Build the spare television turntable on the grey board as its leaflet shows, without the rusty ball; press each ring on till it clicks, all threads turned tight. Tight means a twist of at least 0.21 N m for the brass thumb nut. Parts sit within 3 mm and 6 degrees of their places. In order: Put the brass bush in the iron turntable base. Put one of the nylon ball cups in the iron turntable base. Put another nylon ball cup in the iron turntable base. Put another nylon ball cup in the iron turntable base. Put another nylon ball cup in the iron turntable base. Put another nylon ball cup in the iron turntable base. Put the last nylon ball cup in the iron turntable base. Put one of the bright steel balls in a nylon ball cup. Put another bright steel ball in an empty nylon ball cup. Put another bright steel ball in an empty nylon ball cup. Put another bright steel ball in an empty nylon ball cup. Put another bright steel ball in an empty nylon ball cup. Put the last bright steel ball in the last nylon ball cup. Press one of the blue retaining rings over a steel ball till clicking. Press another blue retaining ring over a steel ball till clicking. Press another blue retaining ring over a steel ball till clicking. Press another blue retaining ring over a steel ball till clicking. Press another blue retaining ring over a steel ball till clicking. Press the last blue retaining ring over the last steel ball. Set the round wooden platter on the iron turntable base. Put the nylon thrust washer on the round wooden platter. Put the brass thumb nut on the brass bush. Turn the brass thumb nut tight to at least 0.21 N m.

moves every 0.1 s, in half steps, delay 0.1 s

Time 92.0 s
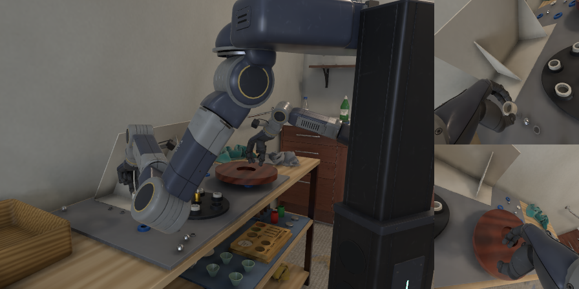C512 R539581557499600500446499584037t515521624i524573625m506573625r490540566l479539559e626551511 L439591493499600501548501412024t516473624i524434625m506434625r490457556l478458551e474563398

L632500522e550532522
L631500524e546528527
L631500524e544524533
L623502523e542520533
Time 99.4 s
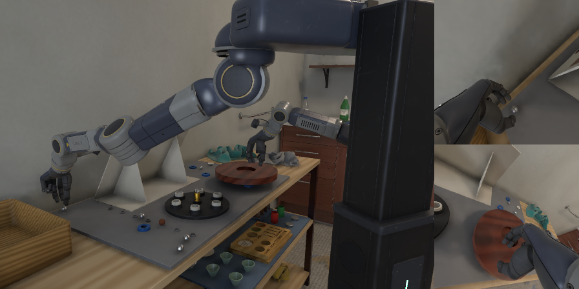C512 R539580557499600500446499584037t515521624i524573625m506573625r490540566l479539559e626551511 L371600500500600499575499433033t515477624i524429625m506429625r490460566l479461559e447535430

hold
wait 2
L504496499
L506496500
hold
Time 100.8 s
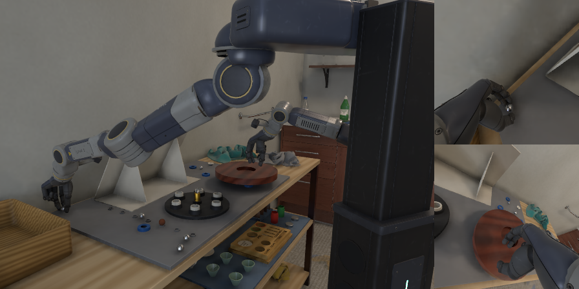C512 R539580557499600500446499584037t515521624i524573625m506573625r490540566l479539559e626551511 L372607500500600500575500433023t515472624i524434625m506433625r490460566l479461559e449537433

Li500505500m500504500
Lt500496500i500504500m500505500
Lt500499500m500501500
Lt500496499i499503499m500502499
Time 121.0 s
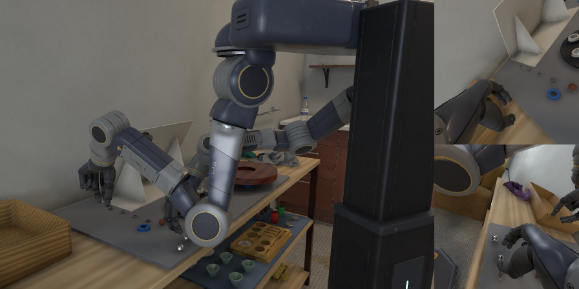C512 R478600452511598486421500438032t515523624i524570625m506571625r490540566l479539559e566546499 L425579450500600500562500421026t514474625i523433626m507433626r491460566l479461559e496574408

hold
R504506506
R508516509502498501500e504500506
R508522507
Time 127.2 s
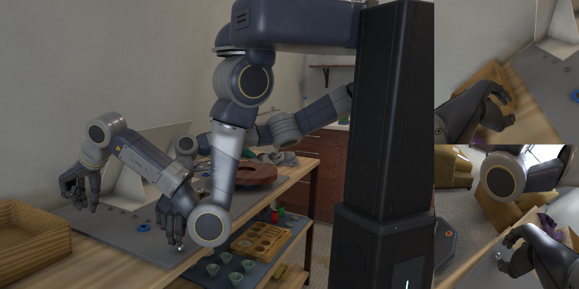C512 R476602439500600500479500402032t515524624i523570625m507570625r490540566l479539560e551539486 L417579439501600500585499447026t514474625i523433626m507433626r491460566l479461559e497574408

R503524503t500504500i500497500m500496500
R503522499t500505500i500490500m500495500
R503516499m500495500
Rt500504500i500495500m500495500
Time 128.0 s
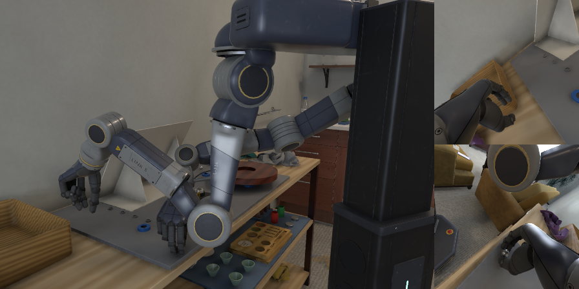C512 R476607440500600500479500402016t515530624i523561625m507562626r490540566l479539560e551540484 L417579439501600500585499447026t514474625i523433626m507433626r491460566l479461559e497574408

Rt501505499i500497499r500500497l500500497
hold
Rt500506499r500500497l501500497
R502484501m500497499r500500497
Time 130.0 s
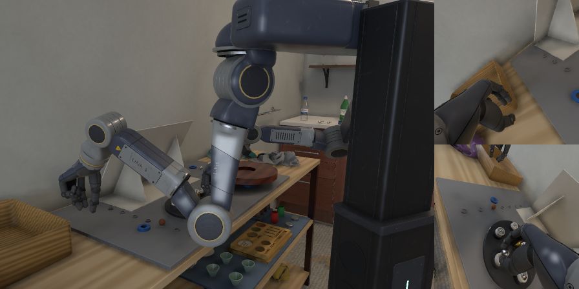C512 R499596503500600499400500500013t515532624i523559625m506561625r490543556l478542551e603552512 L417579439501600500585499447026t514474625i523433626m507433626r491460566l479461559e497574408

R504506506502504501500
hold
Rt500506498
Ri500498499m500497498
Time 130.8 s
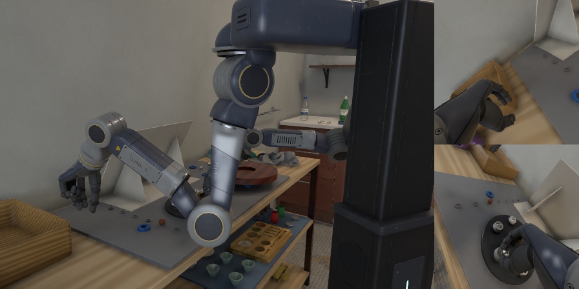C512 R500598504501600500400501503014t514532624i524559625m506561625r490542557l478541552e603554511 L417579439501600500585499447026t514474625i523433626m507433626r491460566l479461559e497574408

hold
Rt500509498r500501499l500500499
Rm500495498
Rt500505499i500498499m500497499
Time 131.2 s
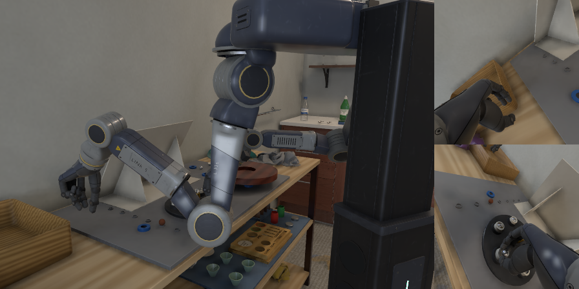C512 R500599504500600500400500503013t514531624i523558625m506561625r490543557l478541552e603554511 L417579439501600500585499447026t514474625i523433626m507433626r491460566l479461559e497574408

Rt500500499i500501500m499500500r500499501l500500501
Rt500498500i500502500m500502500
Rt500497500i500503500m500503500
Rt500497500i500504500m500504500
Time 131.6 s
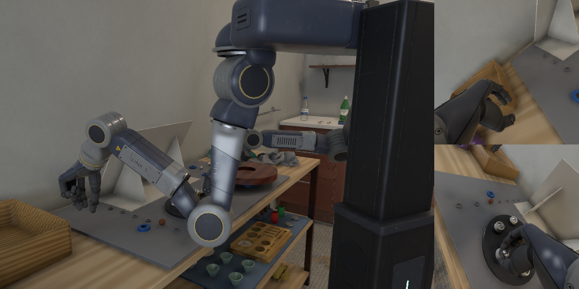C512 R500599504500600500400500503016t514529624i524559625m506562625r490542557l478541552e603554511 L417579439501600500585499447026t514474625i523433626m507433626r491460566l479461559e497574408

R503498499t500497500i500505501m500505501
Rt500499500
Ri500503500m500504500
hold
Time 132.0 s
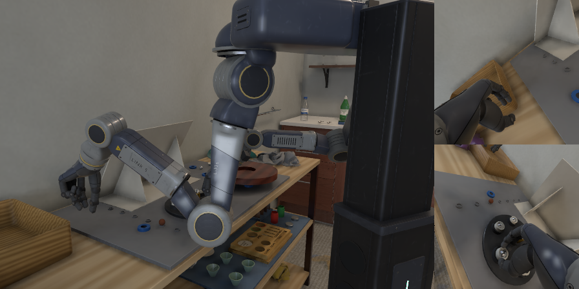C512 R500599504501600500400501503023t514527624i524564626m506565625r490542557l478541552e603554511 L417579439501600500585499447026t514474625i523433626m507433626r491460566l479461559e497574408

Ri500502500l501500501
Rt501500500m501500500r500500502
Rr500497504l501497503
R503486499i500501500m500499500r500498506l501498504
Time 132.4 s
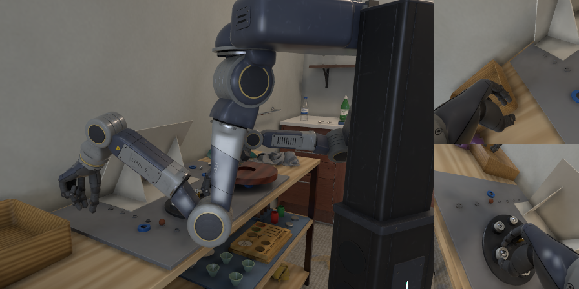C512 R500599504501600500400501503025t515527624i524566625m506568625r490542559l479541553e603554511 L417579439501600500585499447026t514474625i523433626m507433626r491460566l479461559e497574408

R503468499m500499500l500498503
R503450499r500501503e494480519
R503436499r500500502l500500502e490474524
R503434499r500500502e489474522
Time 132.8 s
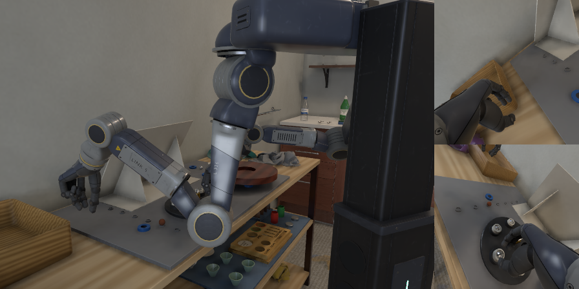C512 R500591504500600500400500503025t515527624i524567625m506567625r490540564l478538557e602550514 L417579439501600500585499447026t514474625i523433626m507433626r491460566l479461559e497574408

R503444499e490476518
R503462499l500500501
R503482499l500500501
R503494499
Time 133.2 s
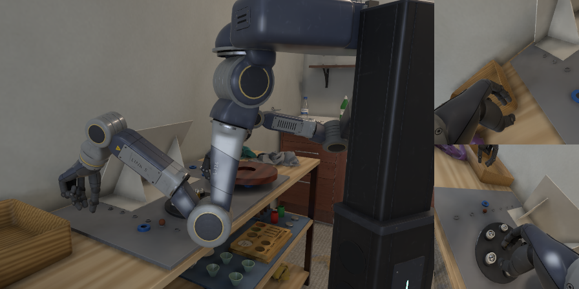C512 R500581504500600500400500503025t515527624i524567625m506567625r490540566l478538559e601547517 L417579439501600500585499447026t514474625i523433626m507433626r491460566l479461559e497574408

hold
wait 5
R504500499
hold
R503500499
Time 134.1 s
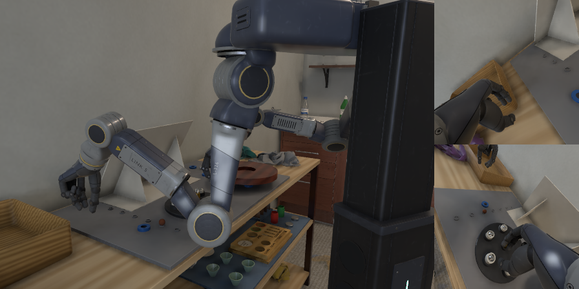C512 R500581504501600500400501503025t515527624i524567625m506567625r490540566l478539559e601547517 L417579439501600500585499447026t514474625i523433626m507433626r491460566l479461559e497574408

hold
hold
B501496505
B502488514
B503479525
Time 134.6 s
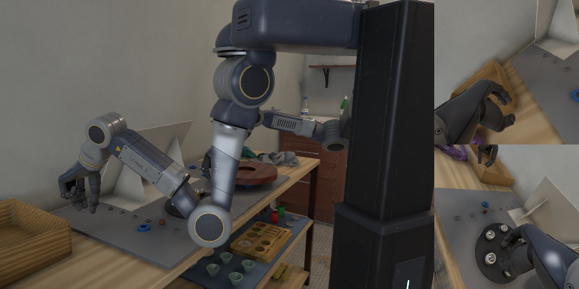C512 R500581504501600500400501502025t515527624i524567625m506567625r490540566l478539559e601547517 L418580438501600500585499448026t514474625i523433626m507433626r491460566l479461559e497574408

B504471534
B506464543
B508457551
B509451559
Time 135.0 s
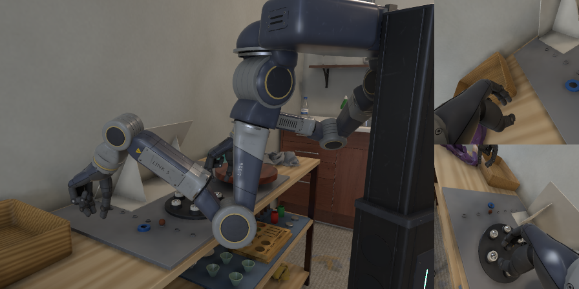C512 R503581503500600500400500491025t515527624i524567625m506567625r490540566l478539559e602547526 L429579429501600500591499458026t514474625i523433626m507433626r491460566l479461559e509574408

B510446566
B512441571
B513438575
B513436577
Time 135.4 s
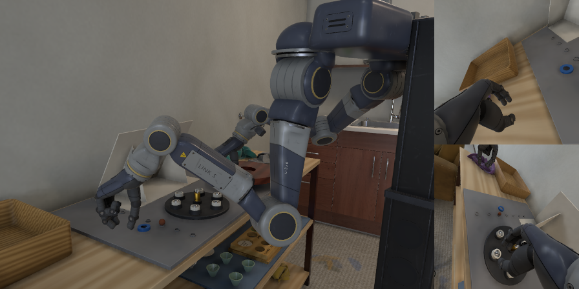C512 R507581502501600500405501468025t515527624i524567625m506567625r490540566l478539559e597547550 L453579413501600500598499480026t514474625i523433626m507433626r491460566l479461559e538574412

B513435579
B514434579
B514435578
B513437576
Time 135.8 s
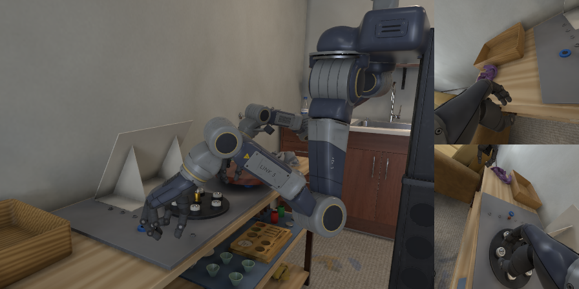C512 R512581503501600500414501449025t515527624i524567625m506567625r490540566l478539559e591547566 L477579404501600501600499501026t514474625i523433626m507433626r491460566l479461559e558574419

B512440572
B511445567
L502500499 B510450561
B508456554
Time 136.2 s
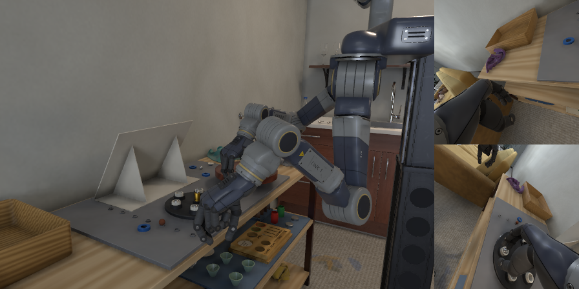C512 R516581505500600500429500430025t515527624i524567625m506567625r490540566l478539559e576547587 L506579401500600500597500525026t514474625i523433626m507433626r491460566l479461559e583574436

B506462546
B505469537
B504477527
B502486517
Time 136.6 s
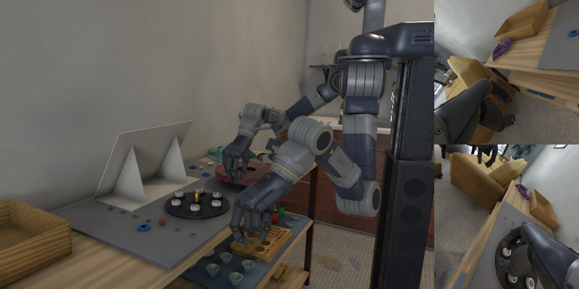C512 R518581506500600500437500422025t515527624i524567625m506567625r490540566l478539559e568547594 L520579402500600500593500536026t514474625i523433626m507433626r491460566l479461559e593574446

B501494508
hold
hold
hold
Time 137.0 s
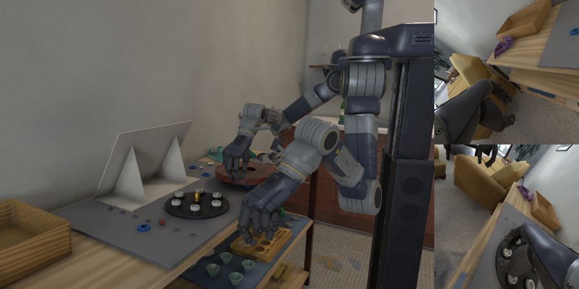C512 R518581506500600500438500421025t515527624i524567625m506567625r490540566l478539559e567547595 L522579401500600501593499537026t514474625i523433626m507433626r491460566l479461559e594574447

hold
hold
R498498545500510500500t500499500
R491498587500518500500i500501500m500501500
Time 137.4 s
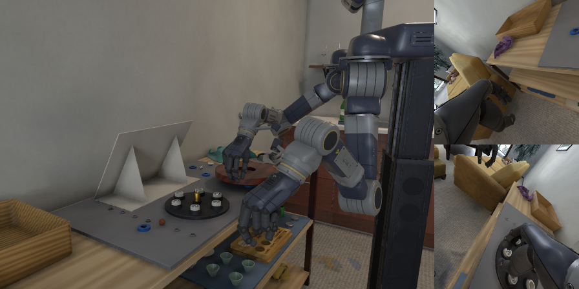C512 R518581507501600500438500422025t515527624i524567625m506567625r490540566l478539559e567547595 L522579401500600501593499537026t514474625i523433626m507433626r491460566l479461559e594574447

R487500616500524500500
R486500626500526500500e563512559
R485498629500528500500e565506557
R485498629500528500500t500499500i500501500e564506549
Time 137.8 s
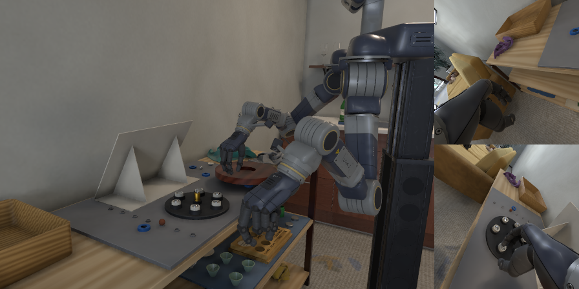C512 R514581536500600500422500437027t515526624i524568625m506568625r490540566l478539559e583551610 L522579401500600501593499537026t514474625i523433626m507433626r491460566l479461559e594574447

R485500629500528500500e561506539
R485500629502528499500m500501500e555502535
R484500631502528499500e549498528
R484498631500528500500t500499500e543496524
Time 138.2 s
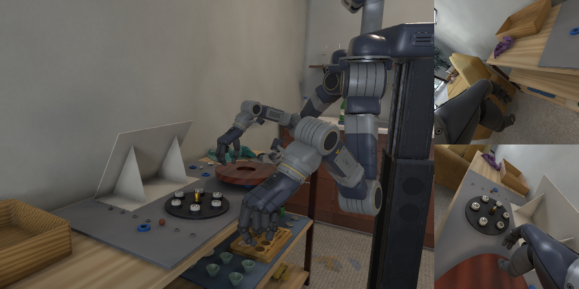C512 R511581561500600500412500452028t515525624i524569625m506568625r490540566l478539559e593552616 L522579401500600501593499537026t514474625i523433626m507433626r491460566l479461559e594574447

R483498630500528500500e538494521
R485500629502528499500i500501500m500501500e530492520
R485498629502528499500e523488518
R483498630501528502500t500499500e518486517
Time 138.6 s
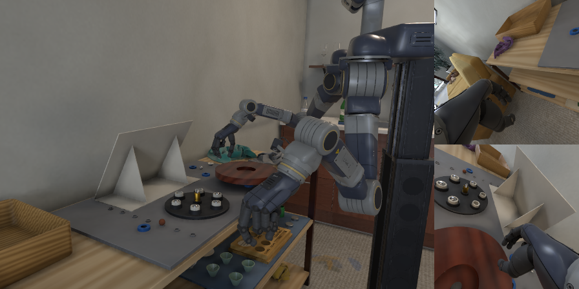C512 R507581589501600500404500472030t515525624i524569625m506569625r490540566l478539559e602551621 L522579401500600501593499537026t514474625i523433626m507433626r491460566l479461559e594574447

R485502627501528502500e511486515
R485510623500526500500i500501500e504488513
R486524612502524499500e500492506
R489540596503522501500e498498501
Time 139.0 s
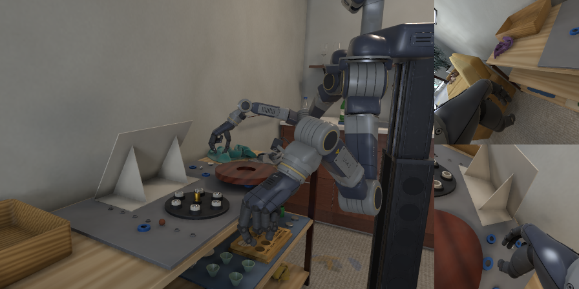C512 R503583617500600499400500492031t514524624i524570625m506570625r490540566l478539559e605548624 L522579401500600501593499537026t514474625i523433626m507433626r491460566l479461559e594574447

R493556568501516502500
R497564541501510502500
R498558520
R500544506
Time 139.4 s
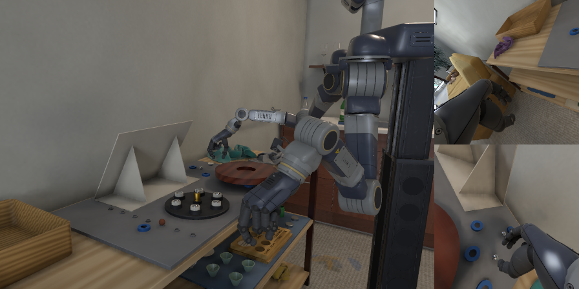C512 R502595631500600499400500503031t514524624i524570625m506570625r490540566l478539559e605549623 L522579401500600500593499537026t514474625i523433626m507433626r491460566l479461559e594574447

R503524501
hold
hold
hold
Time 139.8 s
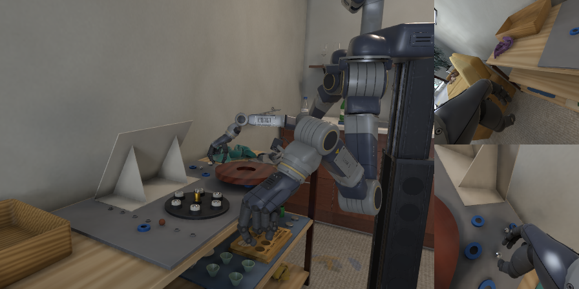C512 R502600631499600500400499503031t514524624i524570625m506570625r490540566l478539559e605551621 L522579401500600501593499537026t514474625i523433626m507433626r491460566l479461559e594574447

hold
R501498497
R501496496
hold
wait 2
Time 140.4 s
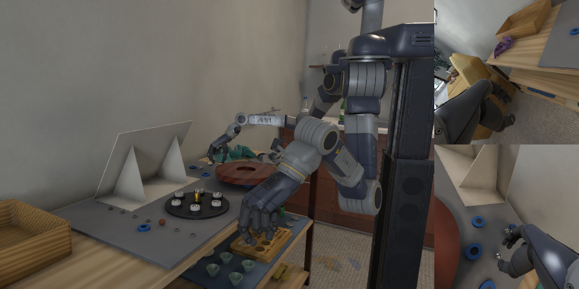C512 R501599631499600500400499503031t514524624i524570625m506570625r490540566l478539559e605551621 L522579401500600501593499537026t514474625i523433626m507433626r491460566l479461559e594574447

R502516499500502500500
R502534499501502497500t501504500i500496500m500496500
R501536497t501505500i500495500m500495500
R502528499500500500500i500495500m500495500
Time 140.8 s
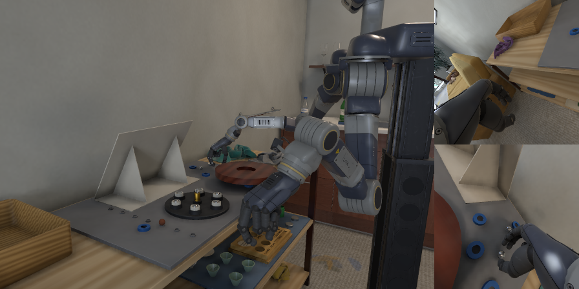C512 R502604631501600500400501504027t515526624i524568625m506568625r490540566l478539559e604552620 L522579401500600501593499537026t514474625i523433626m507433626r491460566l479461559e594574447

R502514499t500504500i500495500m500495500
Rt500504500i500495500m500495500
Ri500496500
Rt500501500i500499500m500499500
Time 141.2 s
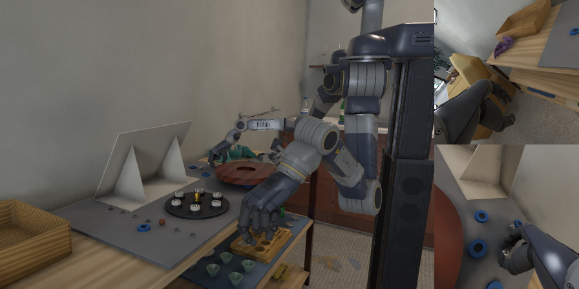C512 R501607631500600500400500504017t515530624i524562626m506562626r490540566l478539559e604553619 L522579401500600500593499537026t514474625i523433626m507433626r491460566l479461559e594574447

Rt500505498i500498499m500498498r500500499l501501499
Rt500504499i500499499m500498499r500500497l501501498
R502494499t500505499i500498499m500496499l501500497
R501472497t500505499i499497500r500500497l500500498e500488513
